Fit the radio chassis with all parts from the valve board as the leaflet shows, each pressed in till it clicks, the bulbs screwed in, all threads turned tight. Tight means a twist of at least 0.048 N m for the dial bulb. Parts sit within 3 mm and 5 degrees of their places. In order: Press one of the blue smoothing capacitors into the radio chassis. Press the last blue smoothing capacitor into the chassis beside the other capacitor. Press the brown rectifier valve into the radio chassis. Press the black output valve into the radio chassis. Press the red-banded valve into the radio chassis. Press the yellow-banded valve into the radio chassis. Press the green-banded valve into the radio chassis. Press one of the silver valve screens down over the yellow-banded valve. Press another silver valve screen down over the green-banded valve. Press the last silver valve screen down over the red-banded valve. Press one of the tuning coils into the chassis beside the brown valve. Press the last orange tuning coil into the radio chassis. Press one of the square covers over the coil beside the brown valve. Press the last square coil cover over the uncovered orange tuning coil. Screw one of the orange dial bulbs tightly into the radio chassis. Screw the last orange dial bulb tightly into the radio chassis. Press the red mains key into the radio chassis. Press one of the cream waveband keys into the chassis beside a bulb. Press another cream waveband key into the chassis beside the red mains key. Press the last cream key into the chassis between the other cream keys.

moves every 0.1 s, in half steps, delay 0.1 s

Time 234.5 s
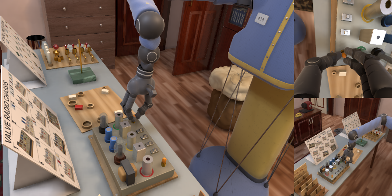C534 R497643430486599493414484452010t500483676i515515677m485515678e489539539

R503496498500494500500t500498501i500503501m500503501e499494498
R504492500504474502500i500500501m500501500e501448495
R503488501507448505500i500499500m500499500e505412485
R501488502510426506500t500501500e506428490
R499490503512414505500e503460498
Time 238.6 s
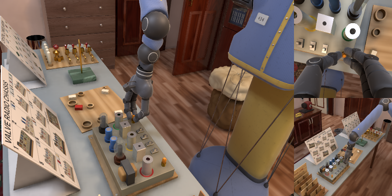C534 R497643429486599493440497580003t500486678i515511679m485511679e499494523

R501500497493562495500t500508497i500496498m500497498
R501498497488582495500t500511496i500495497m500495497e486536512
R500498500487592494500t500511496i500494497m500494497
R500498500487598494500e485540518
R500496500487596494500
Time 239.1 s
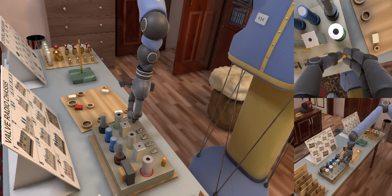C534 R497643429486599493506508599000t500488677i515509678m485509677e496503527

R500496500487598494500e488536516
R501496502487596494500
R501498502487596494500
R501498502487596494500e490536515
R504496502487592494500
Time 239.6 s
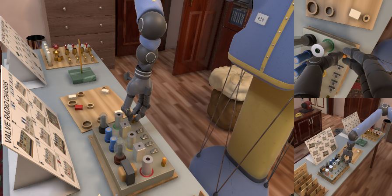C534 R496643429486599493584515553000t500488677i515508677m485508677e493512532

R504498502487594494500
R504498502487594494500e494530513
R505498501487594494500
R505498501487592494500
R504498500487592494500
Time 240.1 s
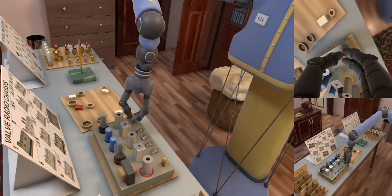C534 R496643430486599493593511465000t500488677i515508677m485508677e491521536

R506498499487592494500e496530505
R506498499487592494500
R506498499487594494500
R508498498487592494500e498530504
R507498496487592494500e498526508
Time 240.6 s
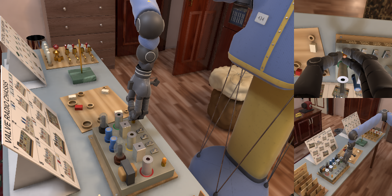C534 R496643431486599493530498405000t500488677i515508677m485508677e490528538

R507498496487594494500e498528504
R507498496487594494500e499530505
R505500493485594495500e498528504
R504498495485594495500
R503500494488582495500
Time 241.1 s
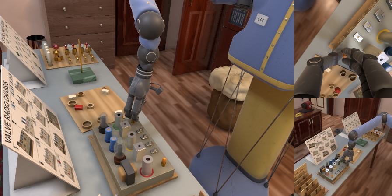C534 R497643431486599493451487414000t500489677i515508677m485508676e490534539

R503498494491568496500
R501498495494544497500
R502498496497518499500
R502498496498504501500
hold
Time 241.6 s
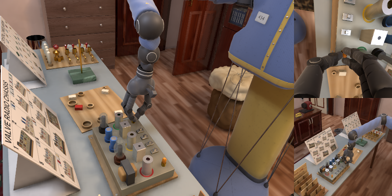C534 R498643431486599493414485451000t500488677i515508677m485508676e490539539

hold
Rt500507497i500497499m500498500
Rt500501499i500502500m500503501
Rt500495499i500507500m500508501
Rt500493500i500509500m500509501
R501498497t500493500i500509501m500510502
R502498499500498500500t500496501i500506501m500507502
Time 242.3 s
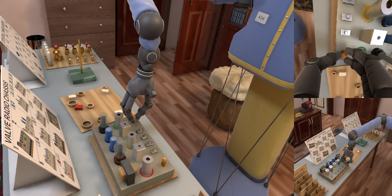C534 R497644430486599493414484451011t500482676i515516678m485516677e489539539

R503494498503482501500t500499500i500502500m500502500e499472498
R504488500506458503500e503420489
R503486501508436507500t500501500i500499500m500499500e505414485
R499490503510418506500e504448495
R498494501512410505500e502472496
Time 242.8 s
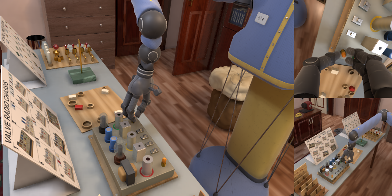C534 R497642430486599493446486417014t500481677i515517678m485518678e490523536

R498498501513410506500
R500496500513410506500e503478494
R502496499513408506500
R501496497513406506500e505472493
R499498498513406506500
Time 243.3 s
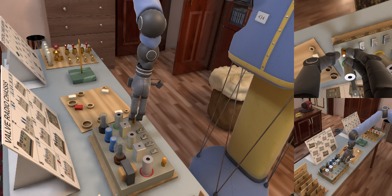C534 R497642431486599493532498405013t500481677i515517678m485518678e492516534

R499496498511414507500e502494499
R502496499511418507500
R501496497512416505500
R500496496513408506500e506474487
R502498496514406508500
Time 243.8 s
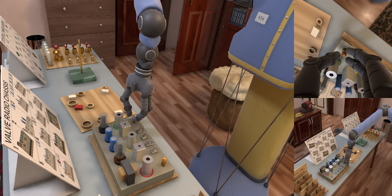C534 R496642430486599493592510462013t500481677i515517678m485517678e493510532

R505496497513406506500e508472486
R502496499513406506500
R501498497513404506500e510468485
R504498495513404506500
R505496497513404506500
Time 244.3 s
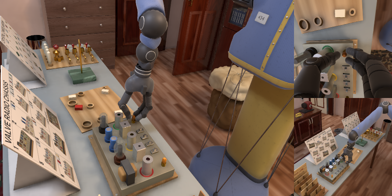C534 R496642429486599493585515551013t500481677i515517678m485517678e496501527

R505496497513404506500e512470481
R505496497511404507500
R506498499511404507500e514470480
R504498500513406506500
R504498500514406508500
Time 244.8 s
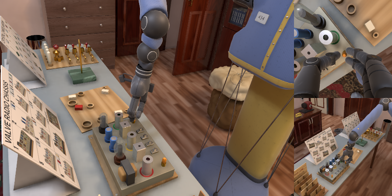C534 R497642429486599493509508599013t500481677i515517678m485517678e500491521

R505500501513408506500
R507504500510418506500e497510502
R503506501507436505500e478546522
R501504502505464501500e480542521
hold
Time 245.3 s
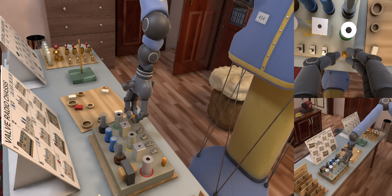C534 R497643429486599493446499584013t500481677i515517678m485517678e499494522

hold
hold
hold
Rt500504500i500496500m500495500
Rt500505500i500495500
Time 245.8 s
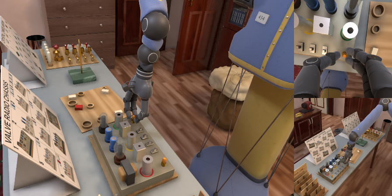C534 R497643429486599493446498584013t500482677i515517678m485517678e499494522

Rt500505500i500495500m500494500
Rt500505500i500495500m500494500
Rt500499500i500495500m500494500
Rt500501500i500499500m500498500
Rt500504498i500498498m500497498
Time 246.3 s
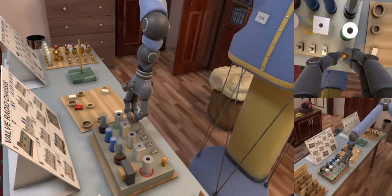C534 R497643429487599493446498584003t500485677i515511679m485510679e499494522

Rt500509496i500496497m500496497
R503498498498504501500t500510496i500494497m500494497
R502498499497526499500
R502498499494552497500
R502498499490574494500
R500496500487588494500
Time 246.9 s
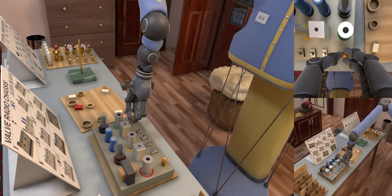C534 R497643429486599493471503596000t500488676i515510677m485508677e497498525

R500498500487594494500e487536517
R500496500488594495500
R500496500487596494500
R501498502487594494500e488538516
R501498502487594494500
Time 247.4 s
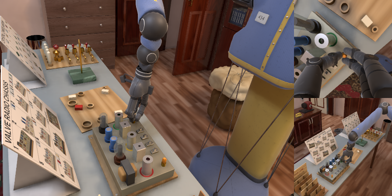C534 R496643429486599493558514580000t500487677i515509677m485507677e494508530

R503496501487596494500
R504496502487596494500e492536514
R504498502487596494500
R504498502487596494500e493536511
R505498501487596494500
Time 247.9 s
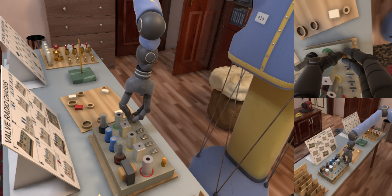C534 R496643430486599493599514500000t500487677i515509677m485507677e491517534

R505498501487596494500e494532510
R505498501487594494500
R507498500487592494500
R507498500487592494500e496532509
R506498499487592494500
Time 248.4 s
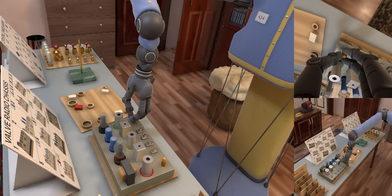C534 R496644431486599493567504426000t500487677i515509677m485507677e490524536

R508498498487592494500e498528504
R508498498487590494500e497526506
R507498496487590494500
R507498496487590494500
R507498496485592495500e498524504
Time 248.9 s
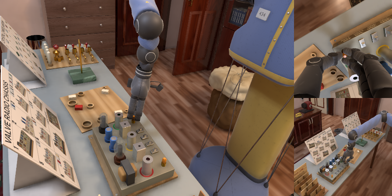C534 R497644431487599493478490403000t500488676i515509677m485507677e490533538

R506498494485592495500
R506498494488582495500
R503498494491570496500
R503498494494546497500
hold
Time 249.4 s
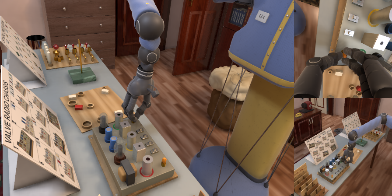C534 R498644431486599493416485447000t500488676i515509677m485507677e490538539

R502498496500504500500
hold
hold
R502498496498498501500t500506498i500497499m500498499
Rt500500499i500502500m500504500
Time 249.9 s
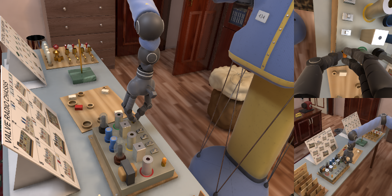C534 R498644431486599494414485452000t500489676i515509677m485507677e490538539

Rt500495500i500506501m500509501
Rt500493501i500507501m500510502
Rt500493501i500508501m500511502
Rt500496501m500508502
R502496499t500499500i500502500m500502500
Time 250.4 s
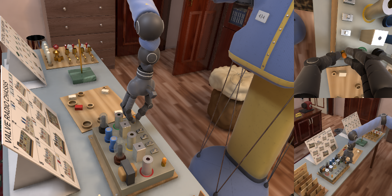C534 R498644430486599493414484451013t500482677i515517678m485517678e490538539

hold
R503494501503484501500i500499500m500498500
R503490501506460503500
R502488499507436505500m500499500e501460497
R502492499510418506500e500454496
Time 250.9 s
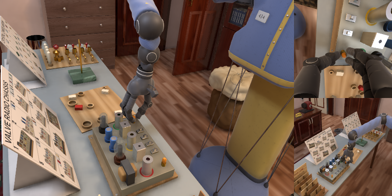C534 R497643430486599493427485434013t500481677i515517678m485517678e490533538

R501492502513410506500
R499496503513410506500
R498500501513408506500e501482497
R499496498513406506500
R502496499513406506500
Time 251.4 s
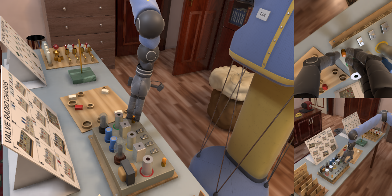C534 R497642431486599493504494400013t500481676i515517678m485517678e490526537

R502496499511408507500e503474494
R499496498511406507500
R501496497513406506500
R501496497514408508500e506474487
R502496496513408506500
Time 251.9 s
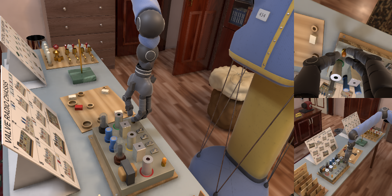C534 R496642430486599493576506435013t500481676i515517678m485517678e491520536

R502496496513408506500e506474490
R500494496511408507500
R503498498513406506500e506472487
R503498498513404506500
R502496496513404506500
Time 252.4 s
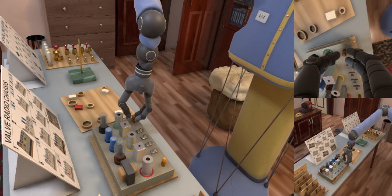C534 R496642430486599493595515528013t500481676i515517678m485517678e493509531

R503498498514404508500e509470483
R505498497512402509500
R505496497513402506500e511468482
R504498500513404506500
R506496499513404506500
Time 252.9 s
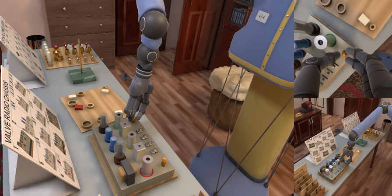C534 R496642429486599493532511594013t500481676i515517678m485517678e496500526

R507498500513402506500e514468480
R507498505513404506500
R510502510513406506500
R508504509511416507500e498504504
R502506508507434505500e484534521
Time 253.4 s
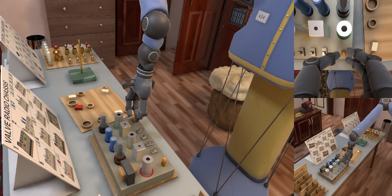C534 R498643430486599493451499587013t500481676i515517678m485517678e499492522

R501506506505460501500e487530517
R502502503503486501500
R503496498
hold
hold
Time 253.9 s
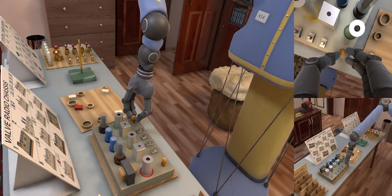C534 R498644431486599493426494567013t500481676i515517678m485517678e497496525

hold
Rt500505500i500495500m500495500
hold
Rt500505500i500495500m500494500
Rt500499500i500500499m500494500
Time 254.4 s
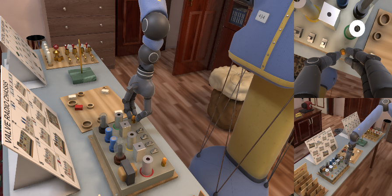C534 R498644431486599493426495567008t500484677i515515678m485514678e497496525

Rm500494500
Rt500507497i500494498m500496498
Rt500515494i500487496m500492496
Rt500521490i500482493m500489493
R502498499498508501500i500482493m500490495
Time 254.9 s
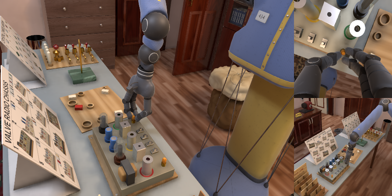C534 R498644431486599493426495567000t500487676i515515678m485504676e497496525

R502498499496530498500t500516492i500483493m500495497
R502496499494554497500t500518492i500481492m500496498
R503498498490576494500
R504498495487590494500
R503498494487594494500e489536509
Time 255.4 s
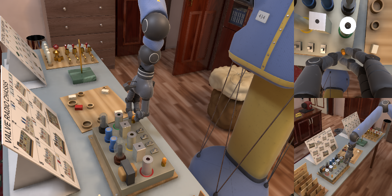C534 R499644431487599493457501590000t500488676i515514678m485500673e496501527

R501496495487596494500
R501496495487596494500
R500496496487596494500
R494496494487598494500e494534506
R493496495488596495500e496530505
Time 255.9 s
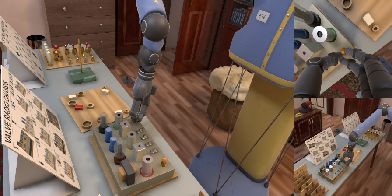C534 R499644428487599492552513584000t500490675i515514678m485501674e493512530

R493494500491580496500e495528507
R492494502491564496500t500514493
R493496504495538499500t500516492m500494498
hold
hold
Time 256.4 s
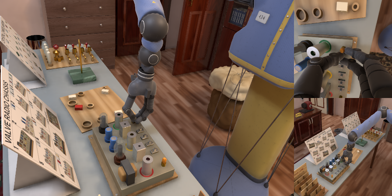C534 R499644427487599492589515543000t500492675i515512678m485502674e492517531

Ri500483494m500493497
Rt500510494i500487495m500497498
Rt500499499i500496499m500507502
R495496507t500491501i500503500m500514503
Rt500490502i500505500m500514504
Rt500490502
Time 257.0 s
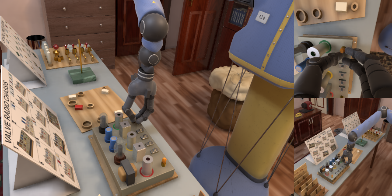C534 R498644427486599492589516542003t500487675i515515678m485510676e492517531

Rt500494501i500503500m500504501
Rt500497500i500501500
R505496497t500501500
R503486498i500499500
R502474499500502500500
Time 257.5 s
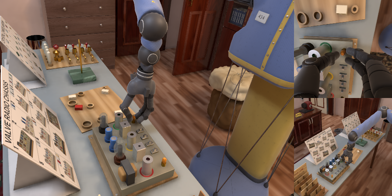C534 R498643428486599493590516542014t500480677i515518678m485517678e492516532

R497458502500506500500t500501500
R490446506502510499500
R471456514501526497500e500480512
R448474525502544496500e499488514
R433488532502558496500e503478510
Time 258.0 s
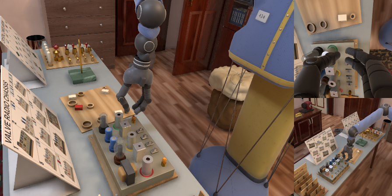C534 R490633432487599496597514522013t500481677i515517678m485517678e492510535

R426496536501562495500e501484511
R424494537500564496500e497504518
R425500538500566496500e497506515
R423504539500566496500e500498507
R422500538500564496500e497506511
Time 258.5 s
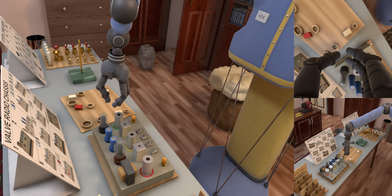C534 R469633443492600503592508461013t500481677i515517678m485517678e492507540

R426504536498564497500e493526516
R425508538498564497500
R423510539497564499500
R425514538497564499500
R430516535497560499500
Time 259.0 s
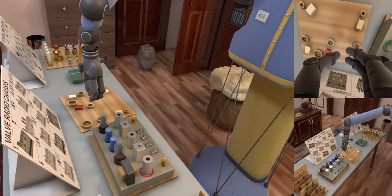C534 R449636453498600503557504418013t500481677i515517678m485517678e491513545

R437522534497556499500
R449526527496546500500
R457530522497536502500e497534502
R473528513498524501500
R490522506498512501500
